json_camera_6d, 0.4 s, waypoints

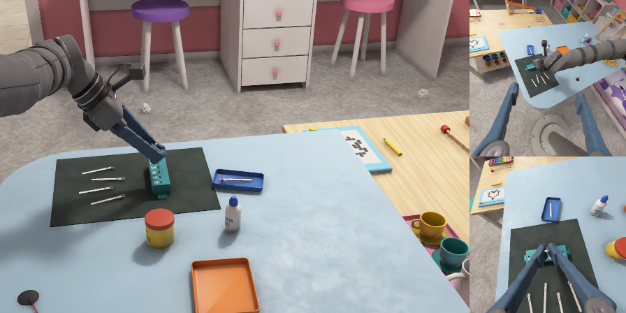R -152 -7 1123, 58 62 53, 21 52 -83, 3. L -432 -294 1022, 58 81 10, -38 38 -84, 124. Camera 656, 2 -85 -52
{"right": {"position": [-0.152, -0.007, 1.123], "rotation": [0.785, -0.594, -0.174, 0.206, 0.516, -0.832], "gripper": 0.003}, "left": {"position": [-0.432, -0.294, 1.022], "rotation": [0.722, -0.445, -0.530, -0.385, 0.379, -0.842], "gripper": 0.124}}

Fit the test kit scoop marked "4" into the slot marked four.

{"right": {"position": [-0.152, -0.003, 1.125], "rotation": [0.785, -0.594, -0.175, 0.206, 0.517, -0.831], "gripper": 0.000}, "left": {"position": [-0.432, -0.294, 1.022], "rotation": [0.722, -0.445, -0.530, -0.385, 0.379, -0.842], "gripper": 0.124}}
